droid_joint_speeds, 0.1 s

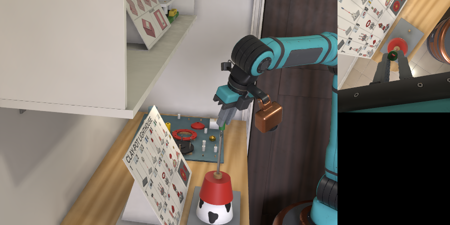R joints -75 8 77 -21 96 -87, 313 624 1099, 34 -12 -93, -34 -94 0, 17. Camera -151 1630 1557, 51 -78 -37, -83 -56 3

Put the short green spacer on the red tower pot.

[0.00, 0.00, 0.04, 0.00, -0.03, 0.02, 1.00]
